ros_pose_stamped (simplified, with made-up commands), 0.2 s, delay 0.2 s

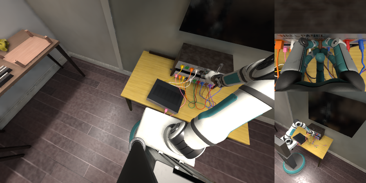R 667 -189 958, 72 0 -70, -56 -59 -58, 19, tips 0 -22 146, 21 -7 147, 4 9 143, 12 -17 93, -10 -1 144. Base. Camera -2 208 1637, 39 16 -91, 37 -93 0
pose: {position: {x: 0.6666, y: -0.1890, z: 0.9576}, orientation: {x: -0.821, y: 0.418, z: -0.346, w: 0.177}}
gripper: {position: 0.0187}
thumb: {thumb_x: 0.0000, thumb_y: -0.0218, thumb_z: 0.1463}
index: {index_x: 0.0213, index_y: -0.0069, index_z: 0.1466}
middle: {middle_x: 0.0036, middle_y: 0.0086, middle_z: 0.1429}
ring: {ring_x: 0.0122, ring_y: -0.0170, ring_z: 0.0931}
little: {little_x: -0.0103, little_y: -0.0005, little_z: 0.1438}
base: {forward: 0.0000, left: 0.0000, turn_left: 0.000}

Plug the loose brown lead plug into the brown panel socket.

pose: {position: {x: 0.6622, y: -0.1885, z: 0.9544}, orientation: {x: -0.820, y: 0.417, z: -0.349, w: 0.179}}
gripper: {position: 0.0166}
thumb: {thumb_x: 0.0000, thumb_y: -0.0217, thumb_z: 0.1472}
index: {index_x: 0.0213, index_y: -0.0064, index_z: 0.1472}
middle: {middle_x: -0.0063, middle_y: -0.0029, middle_z: 0.1336}
ring: {ring_x: 0.0120, ring_y: -0.0167, ring_z: 0.0936}
little: {little_x: 0.0034, little_y: 0.0053, little_z: 0.1343}
base: {forward: 0.0002, left: 0.0000, turn_left: 0.000}
